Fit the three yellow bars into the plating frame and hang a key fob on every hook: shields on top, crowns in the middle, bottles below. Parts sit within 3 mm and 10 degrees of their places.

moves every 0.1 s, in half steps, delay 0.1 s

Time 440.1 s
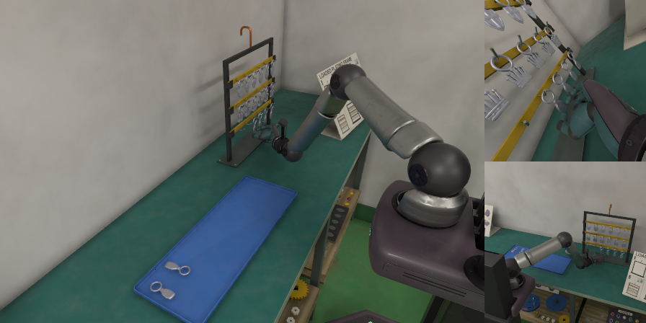C533 R510661560412516545545501589008t518531607i518562608m507545563r490542556l478542551e573580478

Rt500502499i500497499
Rt500499500i500501500
Rt500496501i500504500
Rt500496500
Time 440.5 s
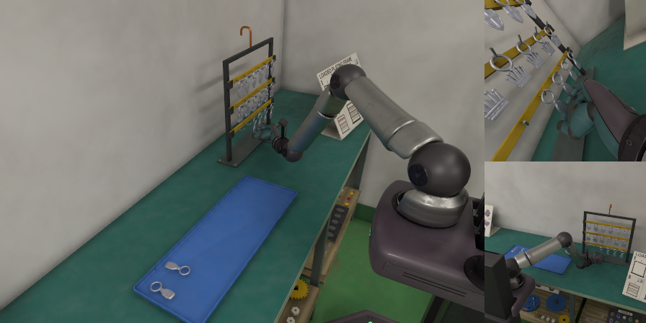C533 R510661560412516545545501589008t518531607i518562608m507545563r490542556l478542551e573581478

Rm500499504r500498502l500499501
Rm500499506r500498506l501498505
Rm500500506l500498504
Rm500500506l501498504
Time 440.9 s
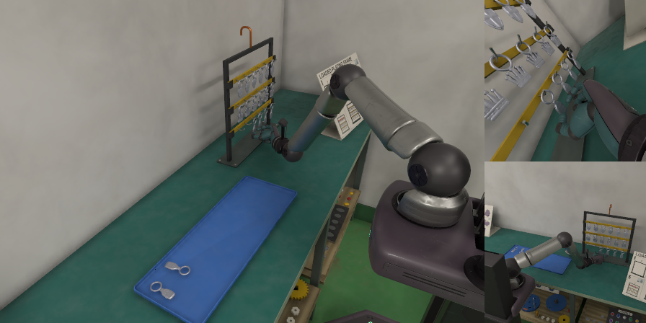C533 R510661560412516545545501589013t518527607i518566608m507544566r490541558l478541552e573581478

Ri499501500m500500505r500500502l500499504
Rr500500502l501500504
Rt500501500m500500502r500500502
Rr500500502
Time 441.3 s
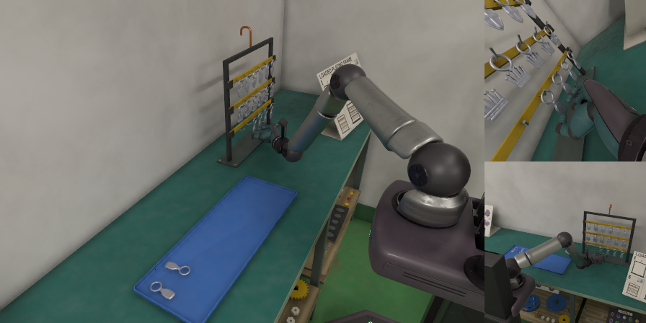C533 R510661560412516545545501589013t518527607i517567608m507544573r490540563l478539558e573581478

R505498496r500500502l500500501
R512496491r500500502
R519496482502496497500t499498500i500501500
R525498468505486491500
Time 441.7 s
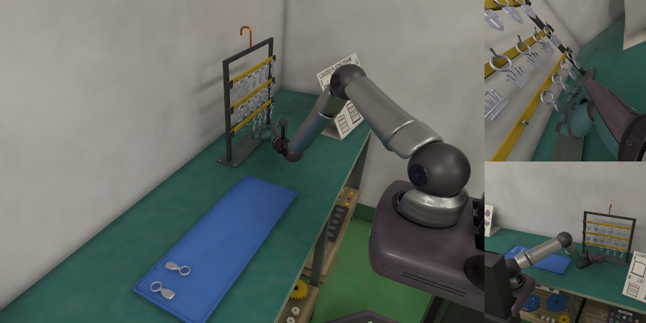C533 R511661560412516545545501589013t518528607i517567608m507544574r490540565l479539560e573580478

R522500452512472481500
R513500431519458472500e503474492
R497502412525444464500
R481502394529436459500
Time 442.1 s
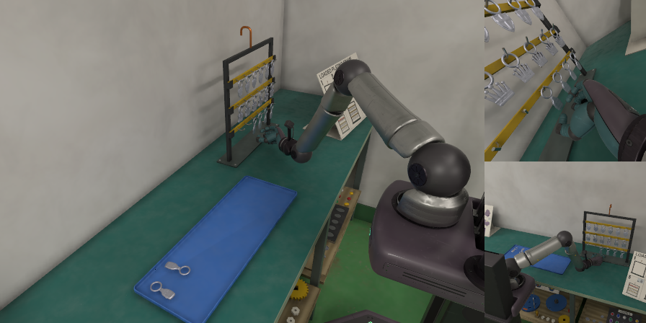C533 R514661553409521535534493594015t517526607i517568608m507544574r490540566l479539560e575577478

R469502383532432459500
R461502371533432460500
R451502364533432460500
R445500356535432461500
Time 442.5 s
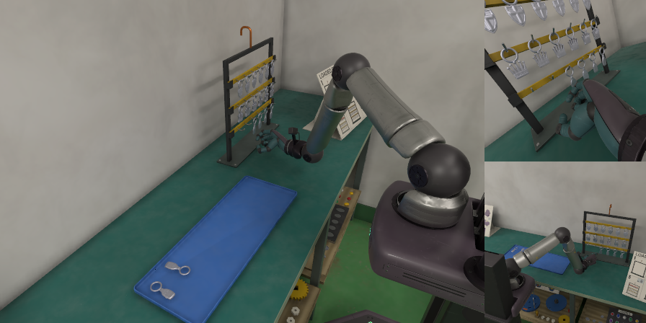C533 R510662534408539506495473596015t517526607i517568608m507544574r490540566l479539560e572572475

R439500354535432464500
R436500351535434469500
R433500352533436470500
R431498350534438473500
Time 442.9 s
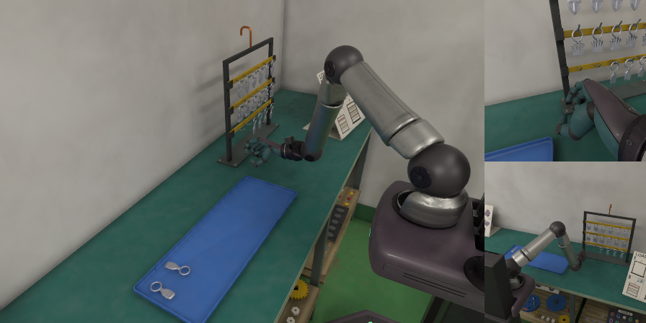C533 R501664510421559484454460580015t517526607i517568608m507544574r490540566l479539560e564565468

R430498352534438476500
R430498352533438477500
R428498351533438480500e438468427
R428498351535438481500
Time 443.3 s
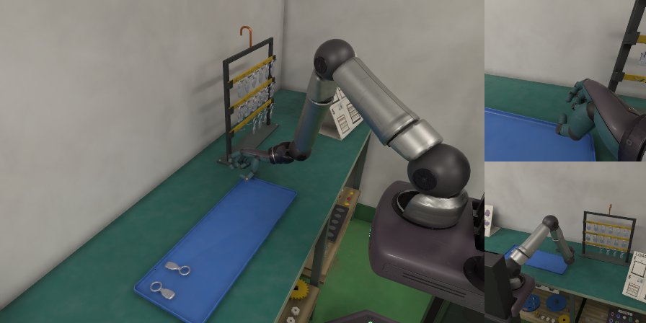C533 R490664486439574471425457550015t517526607i517568608m507544574r490540566l479539560e555559458

R427498350535438484500
R426498351535436484500
R426498351537434485500
R426498351537432485500
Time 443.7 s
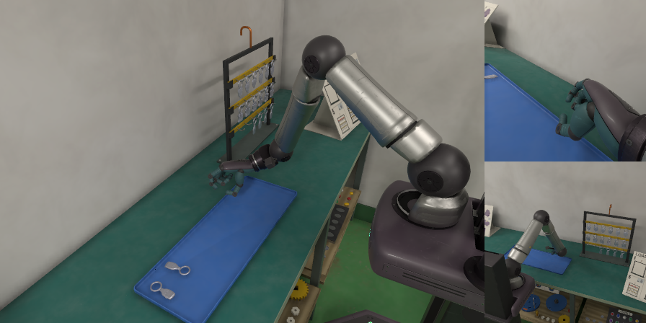C533 R478665461457585469410459512015t517526607i517568608m507544574r490540566l479539560e545554445

R427500352537428488500
R426502354539426489500
R429502359539424489500
R431504363540424491500
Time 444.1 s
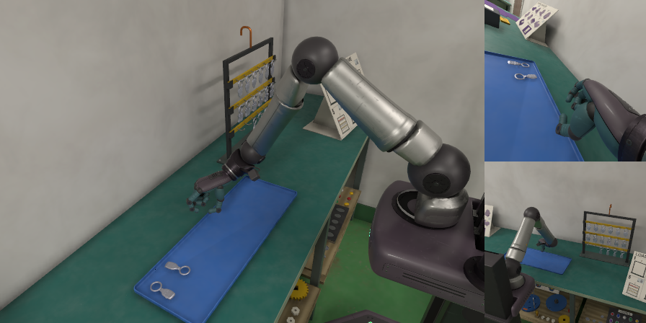C533 R468665440474593473409467474015t517526607i517568608m507544574r490540566l479539560e537552431

R435506371539424492500
R439508379538424494500
R447512393535428494500
R456514410531436493500
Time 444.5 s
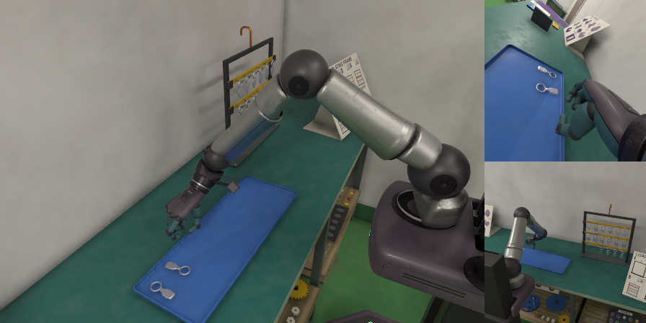C533 R456667416489599489433484428015t517526607i517568608m507544574r490540566l479539560e529555415

R469518433524450496500
R480522454517466498500
R491520473508480499500
R495512486
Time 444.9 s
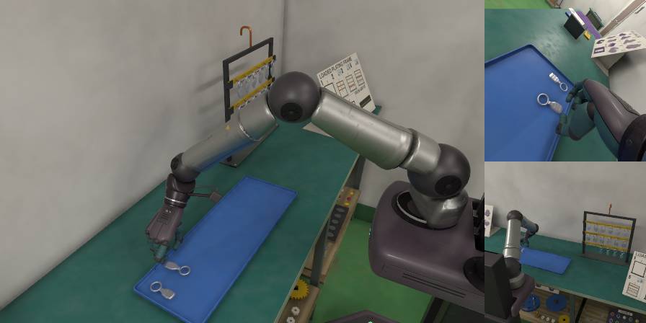C533 R449670404494600501459498409015t517526607i517568608m507544574r490540566l479539560e524562404

hold
hold
hold
hold
hold
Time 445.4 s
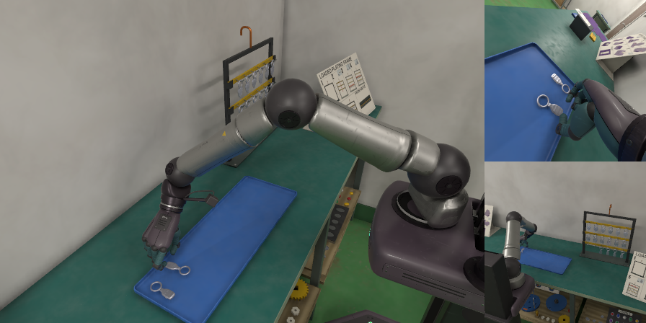C533 R448672402494600502462500407015t517526607i517568608m507544574r490540566l479539560e522564403

hold
hold
hold
R505498504
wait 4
R502512501
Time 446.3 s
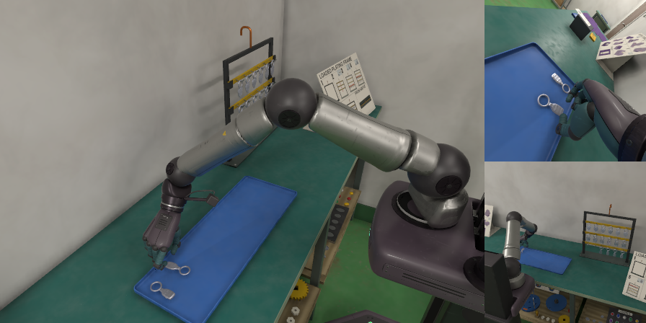C533 R449672402494600502462500407015t517526607i517568608m507544574r490540566l479539560e523564403

R502524501
R503534502
R504534501
R503526500
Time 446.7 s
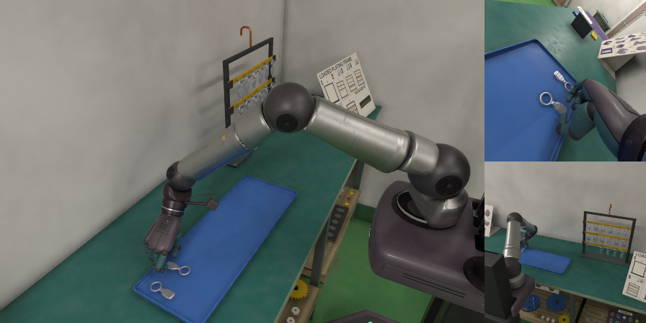C533 R449676402494600502462500407015t517526607i517568608m507544574r490540566l479539560e522567404

R503520500
R502512501
hold
hold
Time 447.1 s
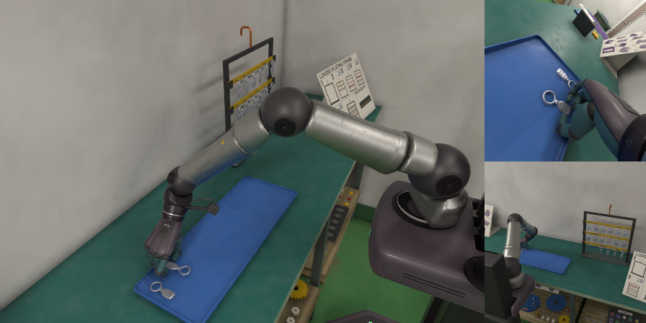C533 R449679402494600502462500407015t517526606i517568607m507544574r490540566l479539560e521569404

Rt500505500i500496501
hold
Rt501504500i501496501
R504504501t501502500i501496501
Rt500499500i500499500
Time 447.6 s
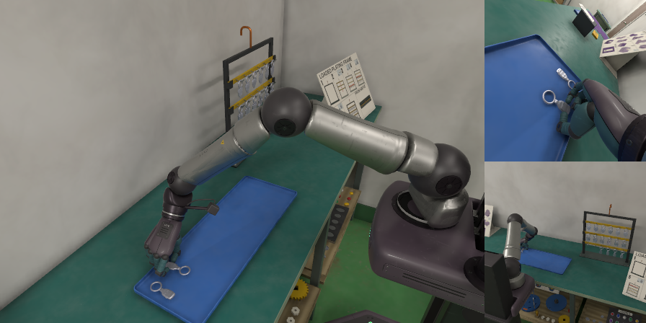C533 R448679402494600502462499407009t517530606i518564607m507544574r490540566l479539560e521569404

Rt500503498i500496498m500500498r500500498l500500498
Rt501507497i501493497m500500497r500500497
Rm500500497r500500497l501500497
Rt501508497i501492497m500500497r500500497
Ri501491497m500500497r500500497l501501498
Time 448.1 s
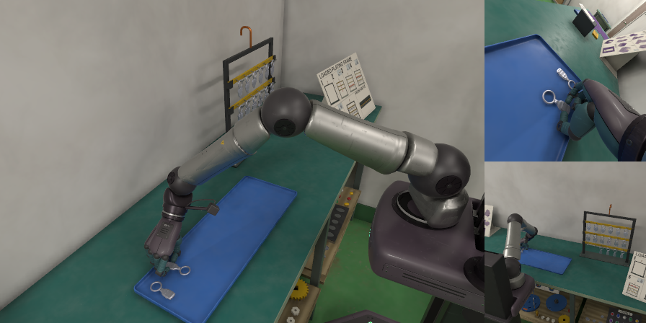C533 R448679402494600502462499407008t517530606i518563606m507544571r490540563l479539557e521569404

Rt501508497m500500497r500500497l500500498
R503504502m500500497r500500497l500500498
hold
Rm500500497r500501497l500501498
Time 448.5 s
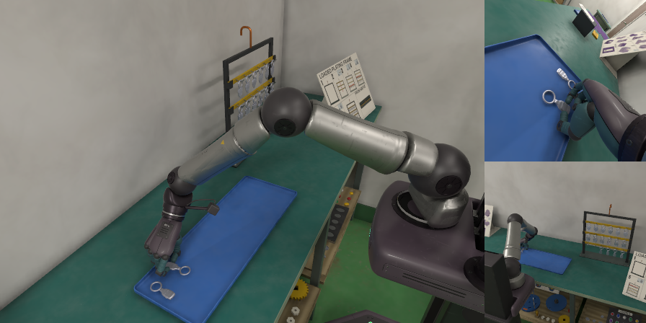C533 R448679402494600502462499407008t517531606i518563607m507544567r490540559l479540554e521569404

hold
hold
R507492508500504500500m500501498r499501499l500501498
R512478514496508499500
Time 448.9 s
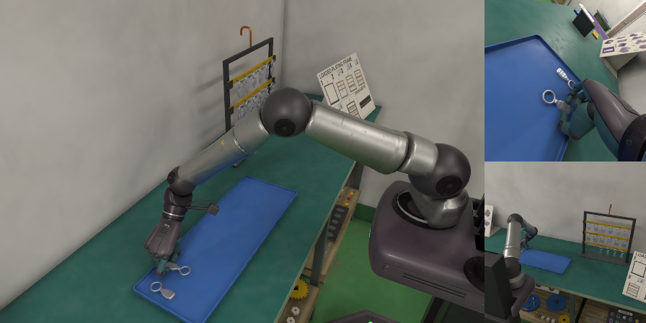C533 R448679402494600502462499407008t517531606i518563607m507544564r490541557l479541553e520569404

R523464533486524499500
R532454550473540499500r500501499
R545452573463556499500
R556456591456564501500
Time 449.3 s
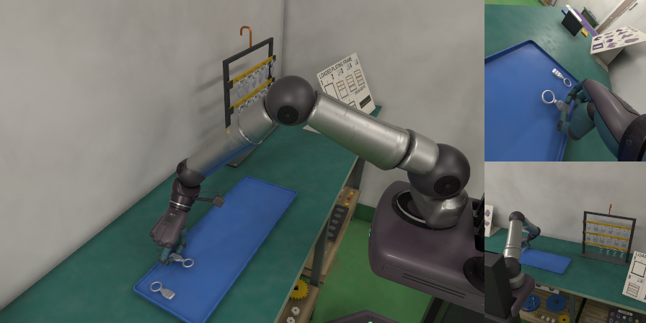C533 R452674407494600494449492414008t518531606i518563607m507545563r490542556l478542551e523565408

R565460606453568502500
R569464614450570502500
R572466622450572502500
R578470628451572505500
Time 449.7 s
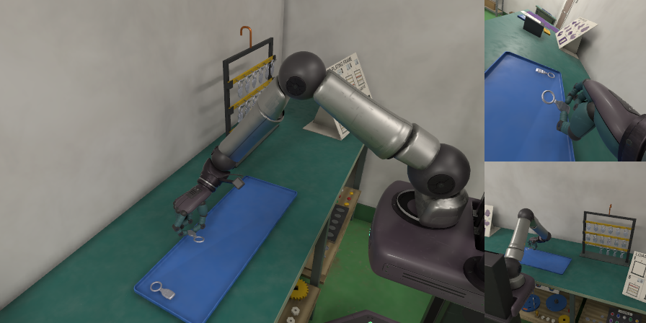C533 R461667424487595471422472445008t518531606i518563607m507545563r490542556l478542551e530557423

R580474635452570506500
R583478641451570508500
R582480642453568509500
R582482645454568510500
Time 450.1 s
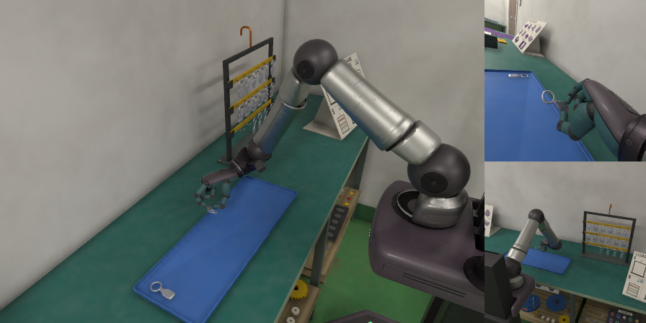C533 R473662445469584455409460489008t518531606i518563607m507545563r490542556l478542551e540555439

R581484644457566513500
R581486644459564514500
R579486642461564515500
R577488643461566518500
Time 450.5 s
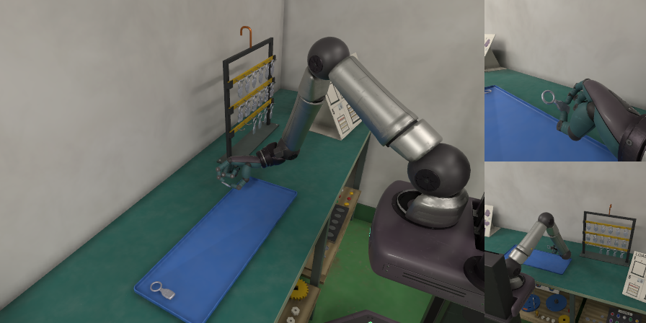C533 R486659469446569452416457533008t518531606i518563607m507545563r490542556l478542551e551557454

R575490642462566519500
R574492643463568522500
R571492641464570523500
R567494638465572526500
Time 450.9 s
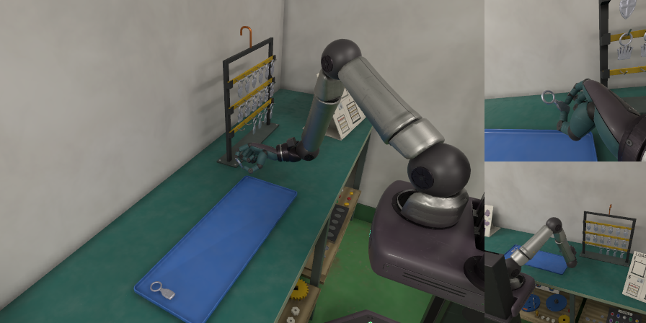C533 R497657493423553464440460570008t518531606i518563607m507545563r490542556l478542551e562561464

R561494633466574527500
R556496627467574530500
R550496622467574530500
R543498614468576531500t500509496i502491496r500501500
